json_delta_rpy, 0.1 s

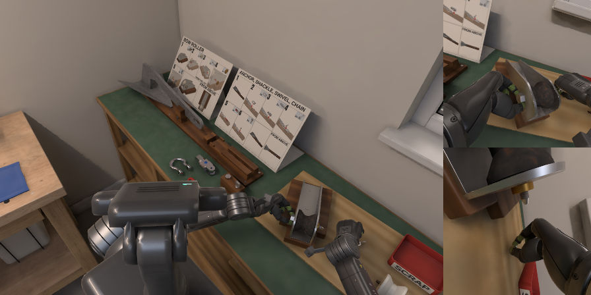R 621 -121 32, 46 -36 -81, 76 63 15, 0, tips 16 38 124, 17 54 126, 6 45 63, -10 43 56, -22 42 51. L 507 63 85, 31 -70 -65, -91 -41 1, 8, tips 15 -31 124, 15 -63 126, 7 -45 63, -10 -43 56, -22 -42 51. Base. Camera -58 -176 941, 51 52 -69, 72 -69 1

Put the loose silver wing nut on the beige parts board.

{"right": {"index": {"index_x": -0.1, "index_y": 2.1, "index_z": 0.4}}, "left": {"grip": 0.00}}
